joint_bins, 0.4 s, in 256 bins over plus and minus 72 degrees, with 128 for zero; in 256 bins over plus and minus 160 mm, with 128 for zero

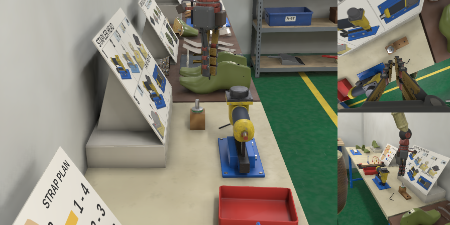R joints 5 24 37 91 1 27 -163, 574 -41 977, 1 1 -100, -39 -92 -1, 7. Torso joints 395. Base. Camera 583 1171 1355, 8 -92 -39, -100 -7 -3

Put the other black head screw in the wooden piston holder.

134 145 130 116 129 121 129 0 128 128 128 128
